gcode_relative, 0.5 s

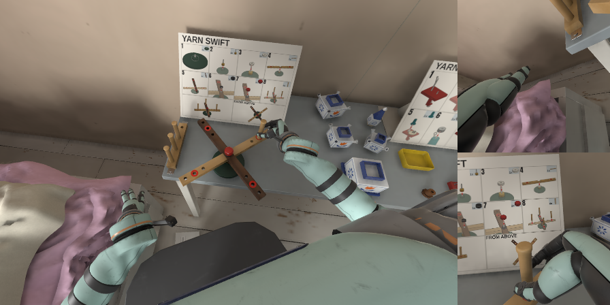R 448 -278 116, 56 46 -69, 63 -78 0, 15, tips 13 19 105, 13 56 106, 5 37 59. L 313 164 52, -4 13 -99, -96 -27 1, 25, tips 47 -87 63, 23 -121 81, 4 -129 85. Base. Camera 111 -17 671, 45 -20 -87, -33 -94 4

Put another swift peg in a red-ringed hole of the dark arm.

T1 G91 G1 X-6.5 Y-5.7 Z7.6 A0.0 B0.0 C0.0 S14.0
T1 M100 (thumb) -0.1 1.4 0.0
T1 M100 (middle) 0.0 -0.1 2.8
T2 G91 G1 X0.0 Y0.0 Z0.0 A0.0 B0.0 C0.0 S24.4
